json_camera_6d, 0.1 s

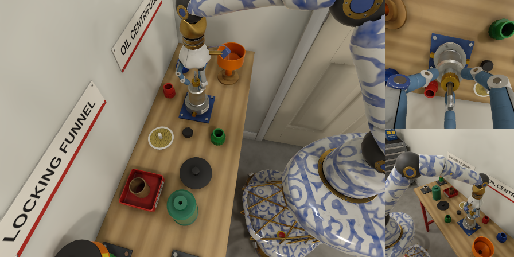R 11 -159 689, 6 50 86, -54 74 -39, 41, tips 0 -28 146, 25 14 146, -24 15 146. Base. Camera 665, -6 -50 -86
{"arm": {"position": [0.011, -0.159, 0.689], "rotation": [0.837, 0.447, -0.316, -0.544, 0.740, -0.395], "gripper": 0.041, "thumb": [0.000, -0.028, 0.146], "index": [0.025, 0.014, 0.146], "middle": [-0.024, 0.015, 0.146]}, "base": [0.000, 0.000, 0.000]}

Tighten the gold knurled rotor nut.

{"arm": {"position": [0.011, -0.159, 0.690], "rotation": [0.949, 0.240, -0.203, -0.309, 0.831, -0.463], "gripper": 0.029, "thumb": [0.000, -0.020, 0.146], "index": [0.018, 0.010, 0.146], "middle": [-0.017, 0.011, 0.146]}, "base": [0.000, 0.000, 0.000]}
